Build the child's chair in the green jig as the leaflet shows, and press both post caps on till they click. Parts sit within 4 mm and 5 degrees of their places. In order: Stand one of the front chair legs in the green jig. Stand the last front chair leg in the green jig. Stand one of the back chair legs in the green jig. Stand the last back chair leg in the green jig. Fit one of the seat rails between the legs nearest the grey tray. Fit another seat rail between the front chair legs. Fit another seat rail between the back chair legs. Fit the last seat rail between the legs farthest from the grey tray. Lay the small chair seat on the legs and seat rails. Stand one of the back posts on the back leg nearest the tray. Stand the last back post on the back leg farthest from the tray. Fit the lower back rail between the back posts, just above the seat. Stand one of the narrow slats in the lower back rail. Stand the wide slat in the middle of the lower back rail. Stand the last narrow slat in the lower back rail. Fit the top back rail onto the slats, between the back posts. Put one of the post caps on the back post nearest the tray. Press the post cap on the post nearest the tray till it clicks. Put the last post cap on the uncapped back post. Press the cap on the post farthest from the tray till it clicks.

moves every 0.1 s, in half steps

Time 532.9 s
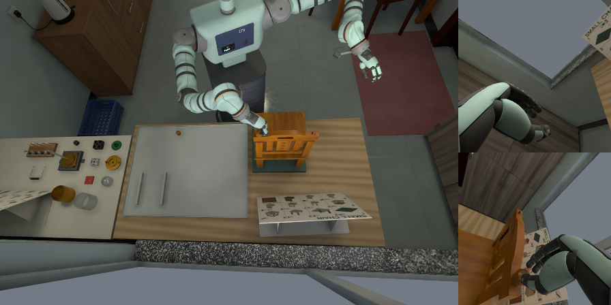C567 R503697349508600505583497445009t513528604i517550605m503551605e433698392 L621711407534590471458542581023t513478605i517443605m504443605e610680512

hold
R496502502t500502499i500497499
R496508502t500501500i500499500
R498510502
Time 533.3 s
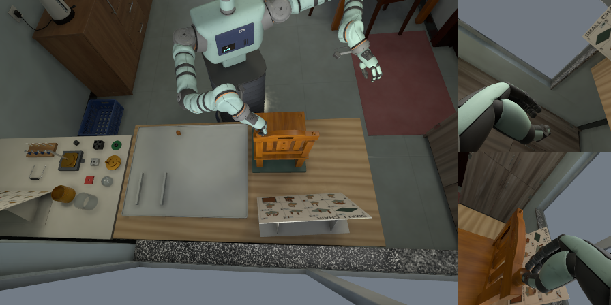C567 R503699349508600505583497445006t513530604i517548605m503549605e432699392 L621711407534590471458542581023t513478605i517443605m504443605e610680512

R498510502
R496508502m500499500
R496510500
R496512500t500501500
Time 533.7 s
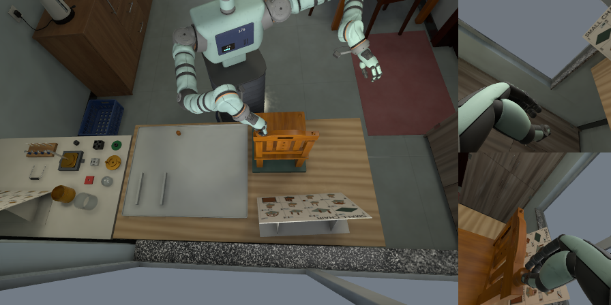C567 R503699350508600505583496445006t513529605i517548606m503548604e432700392 L621711407534590471458542581023t513478605i517443605m504443605e610680512

R496516498m501500501
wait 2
Rt500502500m500501502
hold
Rt499503499
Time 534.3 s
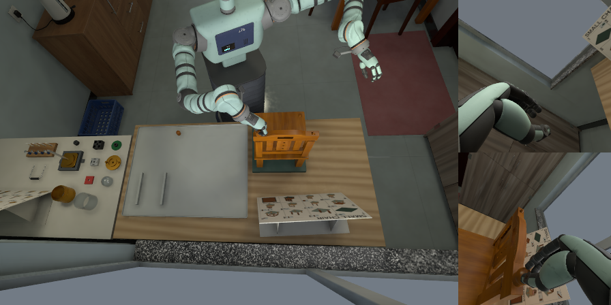C567 R503700349508600505583496445007t513529605i517548606m504548604e432701392 L621711407534590471458542581023t513478605i517443605m504443605e610681512

hold
R496512500t499501499i500503500m499504503
R496500500t499494500i500508500m499510503
R496486498500500502500t499488499i500512499m499516502
R498470500m500517502
R498456502t500493500m500506499
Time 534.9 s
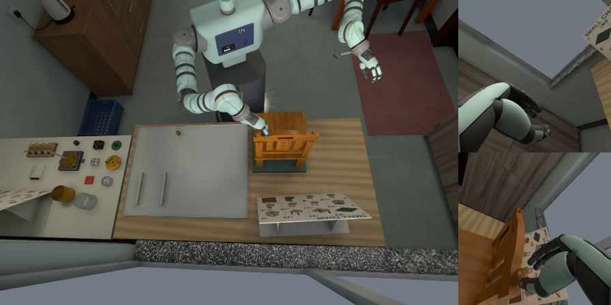C567 R503698349507600505583497445023t512522604i517557605m503559607e433698392 L621711406534590471458542581023t513478605i517443605m504443605e610681512

R496458504m501499498
R494470504m500496499
R496484502500500500500
Rm500499500
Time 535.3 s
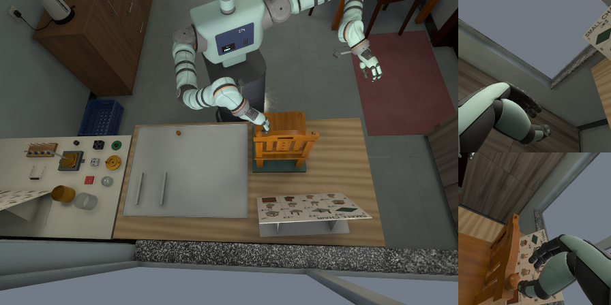C567 R503691349507600505583497445030t512518604i517560605m503561606e434693392 L621711407534590471458542581023t513478605i517443605m504443605e610680512

hold
hold
R480500505500506500500t501497500i500503501m500503500
R462504506500514500500t501494500i500507501m500507500
